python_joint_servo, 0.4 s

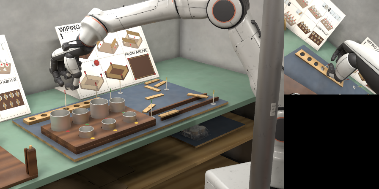R joints -47 24 82 -35 41 24, 596 519 899, 10 4 -99, 89 45 11, 3, tips 24 49 155, 25 85 156, 9 62 106, -14 57 94, -30 56 85. Torso joints 322. Base. Camera -908 773 1413, 89 -32 -34, -34 -94 -1
arm.servo_j([-0.817, 0.421, 1.424, -0.610, 0.713, 0.427])
arm.gripper.move(0.003)
arm.move_thumb(0.024, 0.049, 0.155)
arm.move_index(0.025, 0.085, 0.156)
arm.move_middle(0.009, 0.062, 0.106)
arm.move_ring(-0.014, 0.057, 0.094)
arm.move_little(-0.030, 0.056, 0.085)
torso.move(0.322)
base.move(0.000, 0.000, 0.000)

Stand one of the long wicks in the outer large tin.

arm.servo_j([-0.820, 0.438, 1.466, -0.641, 0.651, 0.509])
